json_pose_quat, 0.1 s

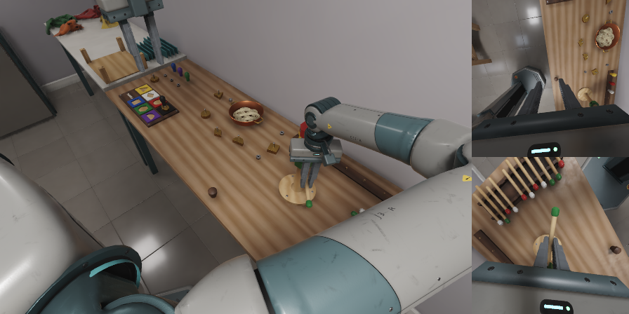R 601 -243 173, -1 -1 -100, -45 90 0, 11. L 520 210 498, 0 0 -100, 95 -31 0, 44. Base. Camera 113 -325 803, 56 39 -74, 52 -85 -5
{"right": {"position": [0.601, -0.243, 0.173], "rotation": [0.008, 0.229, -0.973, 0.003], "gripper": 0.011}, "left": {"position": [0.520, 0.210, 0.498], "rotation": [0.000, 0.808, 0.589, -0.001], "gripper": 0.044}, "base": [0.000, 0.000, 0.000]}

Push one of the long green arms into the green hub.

{"right": {"position": [0.603, -0.242, 0.174], "rotation": [-0.001, 0.229, -0.973, -0.002], "gripper": 0.024}, "left": {"position": [0.521, 0.210, 0.498], "rotation": [0.001, 0.808, 0.589, -0.002]}}
